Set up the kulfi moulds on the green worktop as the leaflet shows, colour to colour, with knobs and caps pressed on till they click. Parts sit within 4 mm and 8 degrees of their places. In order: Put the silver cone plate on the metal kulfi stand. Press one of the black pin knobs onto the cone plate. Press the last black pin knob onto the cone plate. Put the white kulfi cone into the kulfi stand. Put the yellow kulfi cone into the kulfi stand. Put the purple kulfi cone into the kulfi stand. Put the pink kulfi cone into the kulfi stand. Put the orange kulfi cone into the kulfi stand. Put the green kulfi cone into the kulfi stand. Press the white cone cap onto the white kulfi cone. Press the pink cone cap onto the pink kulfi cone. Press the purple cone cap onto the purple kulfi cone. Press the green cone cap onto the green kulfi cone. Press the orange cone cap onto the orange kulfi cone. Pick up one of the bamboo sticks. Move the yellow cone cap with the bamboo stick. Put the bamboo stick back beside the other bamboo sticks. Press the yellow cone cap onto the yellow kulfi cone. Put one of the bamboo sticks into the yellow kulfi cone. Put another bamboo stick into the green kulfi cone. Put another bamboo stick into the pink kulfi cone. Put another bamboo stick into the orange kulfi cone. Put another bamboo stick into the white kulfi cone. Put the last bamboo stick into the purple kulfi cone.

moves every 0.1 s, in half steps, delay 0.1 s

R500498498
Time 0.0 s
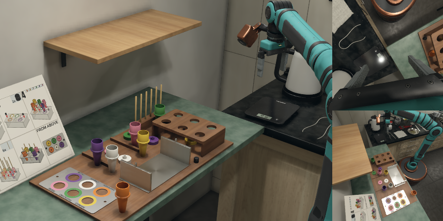C526 R612694730500600500419500441110

R488498487
R468498472500498500495
R437498447
R408496424500496500496
R386498407500494500500
R375496396500494500496
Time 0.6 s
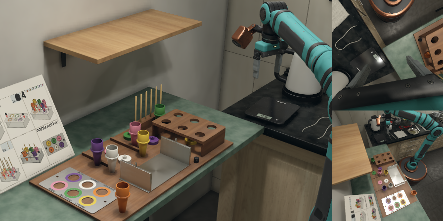C526 R603694722500600500420500440101

R368498391500492502500
R366498389500494502496
R366498389500494502500
R364498389500494502496
R364498389498492502500
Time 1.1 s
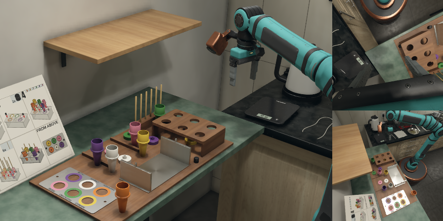C526 R577693701501600501423501437089

R366498389498492502497
R366500389
R366504389498494502496
R366512389498494502500
R366520391498494502496
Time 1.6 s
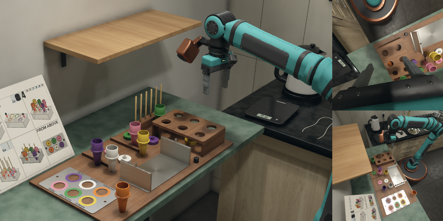C526 R551694680501600501426501433082

R366530391498494502500
R368536393498494502496
R368540393498492502500
R368540393498492502496
R368540393
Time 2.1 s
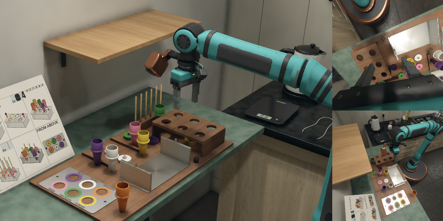C526 R528700661501600500428501430074

R368542393500494502497
R370542393500494502500
R370542395498494502496
R370542395498494500500
R369544397498494500496
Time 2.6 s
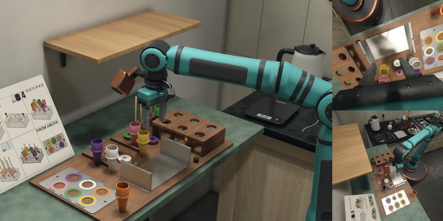C526 R500709637500600501432501427063

R367550401498492500500
R368558407498492502496
R367570417
R368580427498494502497
R369586435500494502500
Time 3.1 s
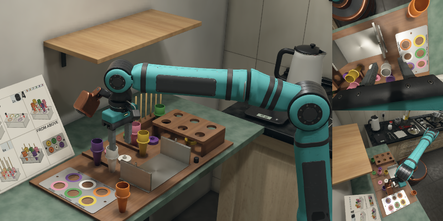C526 R474720619500600500435501424052

R374588443500494502500
R389578449500494502500
R411564460
R440542473
R466522486498498500497
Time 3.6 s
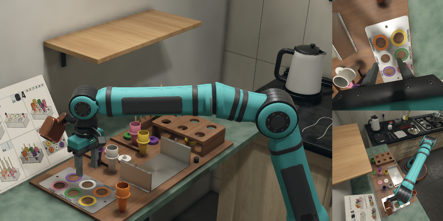C526 R453735608500600501438501421052

R487508495498498500497
hold
R502498500500500502500
hold
hold
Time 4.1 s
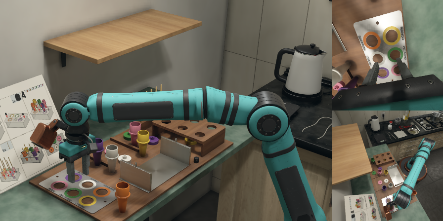C526 R449738607500600500439500421049

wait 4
R504494500
hold
R506492499
R504494500
hold
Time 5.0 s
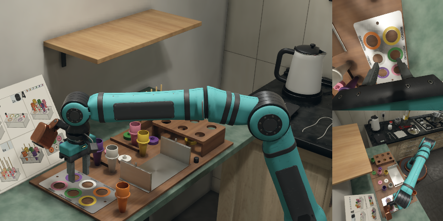C526 R449738607500600500439500421049

hold
hold
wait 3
R506514501
R508532501500500498500
R510548501
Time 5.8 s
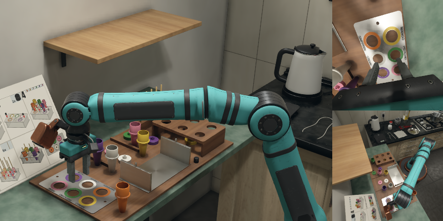C526 R449738607500600500439500421049

R506554501
R504548500
R504538500
R504522500
hold
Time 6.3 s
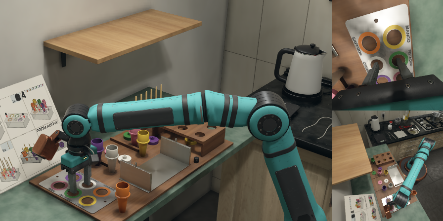C526 R450749607501600500439501421049

hold
hold
R502498500500500500472
hold
hold
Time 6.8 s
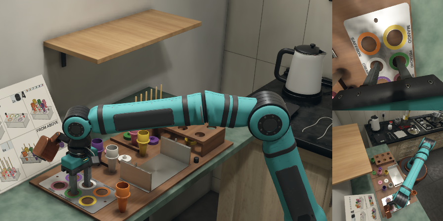C526 R450749607501600500439500421031

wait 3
R502484500
R502468500
R506444499500502500500
R512422501500506500500
R525396503500518502500
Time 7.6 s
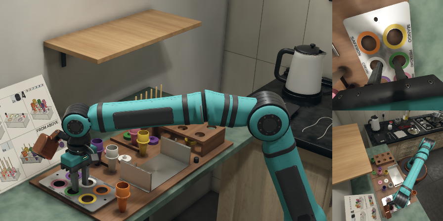C526 R450745607501600500439501421031

R541374507500530500500
R562360511500548500500
R579360517500562500500
R592382525500578500500
R599414534502588500500
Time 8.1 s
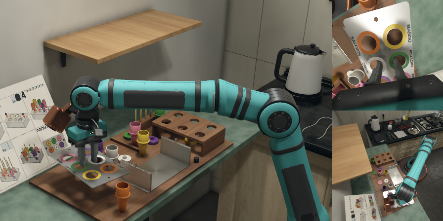C526 R459721609500600500419500441031

R600452542502594500500
R600478548502596500500
R599496553500596500500
R601506554500596500500
R610516559500594498500
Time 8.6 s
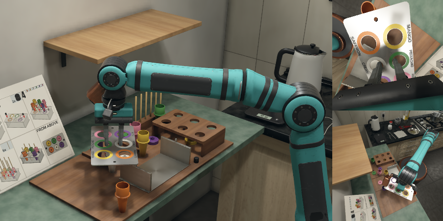C526 R478713618500600500400500501031

R617526565502592498500
R623540570502578498500
R619550570502562500500
R602550562502542500500
R580542549500526500500
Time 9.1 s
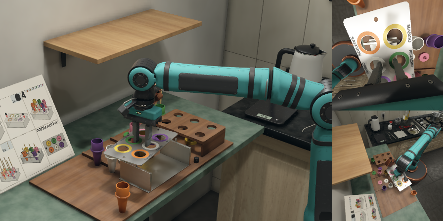C526 R500720632500600500416500554031

R550526530
hold
hold
hold
hold
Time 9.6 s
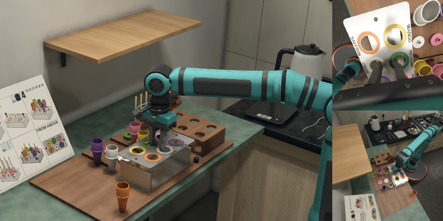C526 R508725637500600500421500561031

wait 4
R502502500
R500508502
R500512502
R500514502
R502512500
R504514500
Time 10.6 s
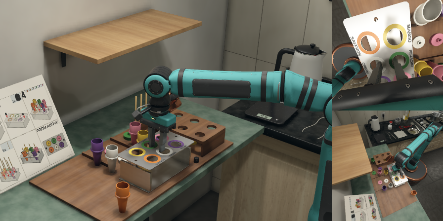C526 R508727637500600500420500561031

R504514500
R504514500
R502510500
R502506500
hold
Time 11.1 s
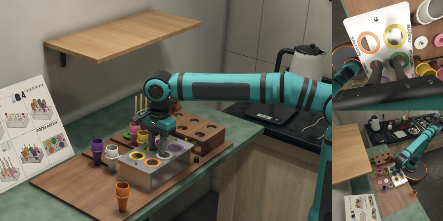C526 R508731637500600500420500561031

hold
R504498500
hold
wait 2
R502498498500500500513
hold
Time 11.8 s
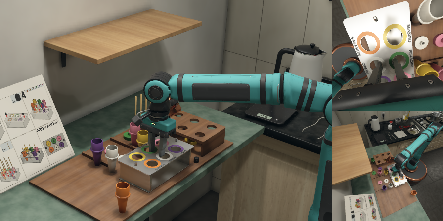C526 R508731637500600500421500561033

hold
R502498500
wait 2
R504482500
R504466500
R506450501
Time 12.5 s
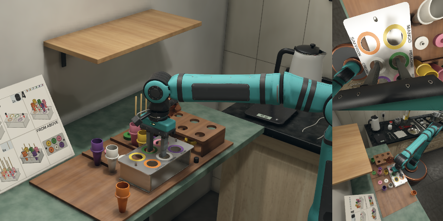C526 R508731637500600500421501561044

R510444503500502500500
R519452504500504500500
R529464507500508500497
R550478512500516500500
R571486520500528500497
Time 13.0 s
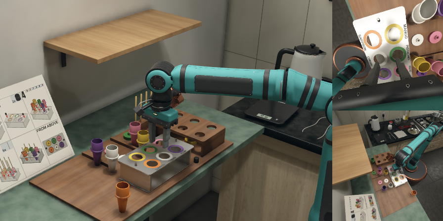C526 R510722638500600500422500563041

R602494530500546500500
R628496539502562500496
R645508547502574500500
R645522551502576500500
R615554555502568500500
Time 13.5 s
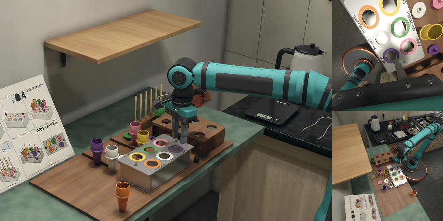C526 R532722645500600500449500586034

R577582555500554500500
R536592548500536498500
R508582535500520498497
R498552520502508498497
hold
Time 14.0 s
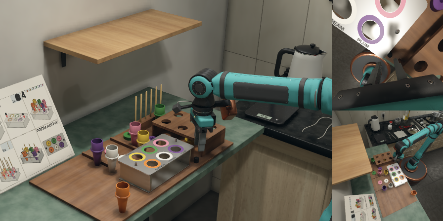C526 R543736655500600499477501597031

hold
hold
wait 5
R500500498
hold
hold
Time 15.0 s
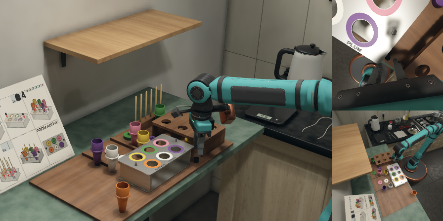C526 R543739655500600500478500597031

R498522500
R494542501
R494554501
R496548500
R500530500
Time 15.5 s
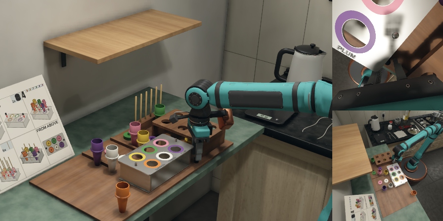C526 R542746656501600500478500597031

hold
R502504500
hold
R502498498500500502477
hold
